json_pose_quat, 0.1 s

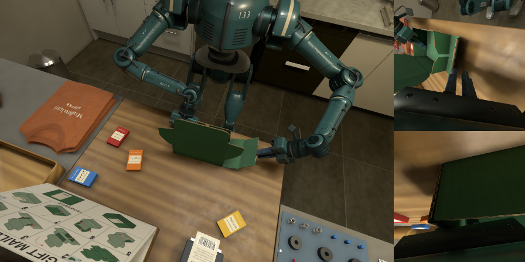R 480 -84 822, 56 -10 -82, 3 99 -11, 24. L 477 256 871, -2 -69 -72, 4 72 -69, 13. Base. Camera 906 71 1594, -54 -10 -84, -26 96 5
{"right": {"position": [0.480, -0.084, 0.822], "rotation": [0.294, -0.001, 0.954, -0.055], "gripper": 0.024}, "left": {"position": [0.477, 0.256, 0.871], "rotation": [0.002, -0.021, -0.927, 0.374], "gripper": 0.013}, "base": [0.000, 0.000, 0.000]}

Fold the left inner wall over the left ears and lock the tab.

{"right": {"position": [0.480, -0.085, 0.817], "rotation": [0.297, -0.001, 0.953, -0.054]}, "left": {"position": [0.478, 0.253, 0.872], "rotation": [0.006, -0.020, -0.920, 0.391], "gripper": 0.048}}
